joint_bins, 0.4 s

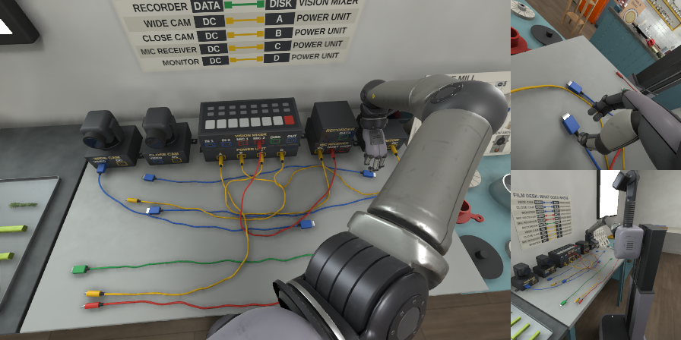R joints 143 68 -15 67 129 88 4, 252 -561 66, -3 -14 -99, -84 54 -5, 29, tips 12 19 104, 20 60 105, 5 60 106, -8 34 55. Torso joints 825. Base. Head -34 56. Camera 109 -43 626, 46 -31 -83, -56 -83 0

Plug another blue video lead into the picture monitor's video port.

123 134 133 122 133 127 132 91 128 128 128 128 128 128 128 128 128 128 128 128 128 128 128 128 128 128
